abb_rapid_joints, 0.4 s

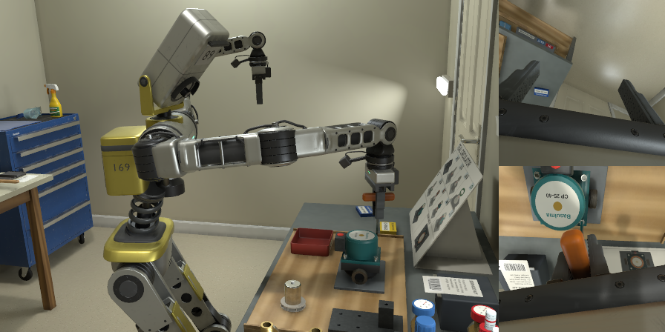R joints 97 18 -100 49 -79 89 -149, 595 -165 175, 0 0 -100, 1 100 0, 17. L joints 12 132 -1 93 133 -99 2, 311 448 404, 0 0 -100, 0 100 0, 110. Torso joints 400. Base. Camera 288 -1325 615, -1 97 -25, 100 0 -4
T_ROB_R: MoveAbsJ [97.3,17.7,-100.4,48.9,-79.3,88.7,-149.2], vmax, fine, tool0;
T_ROB_R: g_MoveTo 17.2;
T_ROB_L: MoveAbsJ [11.8,132.1,-0.6,93.2,132.5,-99.2,2.1], vmax, fine, tool0;
T_ROB_L: g_MoveTo 110.0;
Set_torso [400.4];
Set_base [0.0,0.0,0.0];

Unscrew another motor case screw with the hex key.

T_ROB_R: MoveAbsJ [99.0,17.7,-104.2,49.5,-76.0,87.1,-101.2], vmax, fine, tool0;
T_ROB_R: g_MoveTo 0.0;
T_ROB_L: MoveAbsJ [11.8,132.2,-0.6,93.2,132.6,-99.2,2.1], vmax, fine, tool0;
Set_base [-0.1,0.0,0.0];
